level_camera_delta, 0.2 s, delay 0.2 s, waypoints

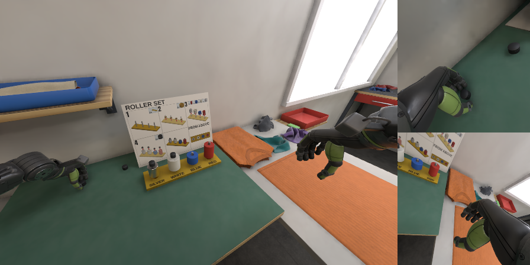R 300 265 267, 0 100 -1, -8 1 100, 49, tips 14 15 124, 21 79 125, 4 79 125, -13 80 122, -28 81 110. L -488 479 384, 0 100 0, 37 0 -93, 36, tips 15 -21 124, 21 -72 125, 4 -72 125, -13 -73 122, -28 -75 109. Base. Head 0 32. Camera 496, 0 52 85, 100 0 0

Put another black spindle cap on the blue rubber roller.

R501500500500500500499t500500500i500500500m500500500r500499500l500500500 L500500500500500500479t500490500i500512500m500512500r500512500l500512500 B500500500 E501500
